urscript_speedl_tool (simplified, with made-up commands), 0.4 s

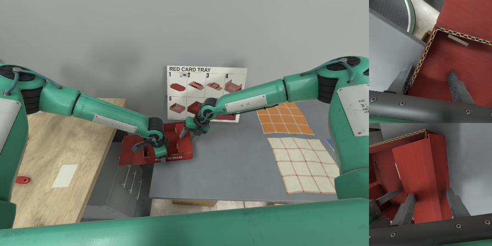R 14 603 408, -43 90 -5, 89 43 11, 57. L -112 651 332, 2 100 -3, -35 3 94, 65. Base. Head -4 50. Camera 1527, 0 77 64, 100 0 0

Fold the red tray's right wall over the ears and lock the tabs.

right: speedl(in_tool([0.000, 0.002, 0.010, -0.15, 0.00, 0.01]), a=5)
right: rq_move(131)
left: speedl(in_tool([-0.001, 0.000, 0.000, 0.00, 0.00, 0.00]), a=5)
left: rq_move(102)
set_base([0.000, 0.000, 0.000])
set_head([0.00, 0.00])
